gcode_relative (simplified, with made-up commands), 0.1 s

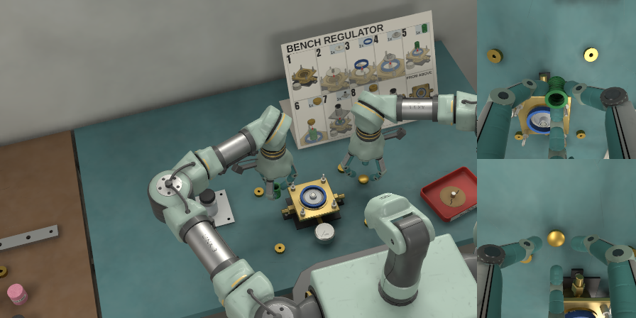R 522 -154 55, 0 0 -100, -87 50 0, 41, tips 0 -28 147, 25 14 147, -25 14 147. L 506 91 103, 0 0 -100, 87 50 0, 23, tips 0 19 146, 17 -10 146, -17 -9 146. Base. Camera -473 340 1523, 61 -10 -79, -25 -96 -7

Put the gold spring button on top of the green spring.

T1 G91 G1 X0.0 Y0.0 Z0.0 A0.0 B0.0 C0.0 S41.3
T2 G91 G1 X-4.4 Y-18.2 Z9.5 A0.0 B0.0 C0.0 S8.1
